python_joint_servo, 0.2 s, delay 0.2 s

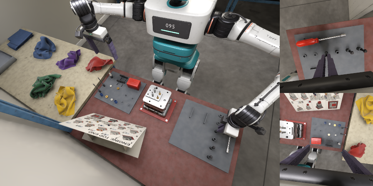R joints 114 59 -81 108 -68 113 -125, 383 -285 358, 0 0 -100, 0 -100 0, 128. L joints 89 74 -104 98 87 -75 -66, 426 436 70, 0 0 -100, 100 1 0, 9. Torso joints 380. Base. Camera 724 209 866, -35 -34 -88, -47 87 -15
right.servo_j([1.990, 1.030, -1.414, 1.883, -1.180, 1.980, -2.188])
right.gripper.move(0.128)
left.servo_j([1.548, 1.296, -1.817, 1.707, 1.526, -1.305, -1.148])
left.gripper.move(0.009)
torso.move(0.380)
base.move(0.000, 0.000, 0.000)

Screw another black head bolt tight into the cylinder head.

right.servo_j([1.990, 1.028, -1.412, 1.880, -1.179, 1.983, -2.189])
left.servo_j([1.706, 1.229, -1.798, 1.815, 1.592, -1.466, -0.737])
left.gripper.move(0.000)
torso.move(0.379)
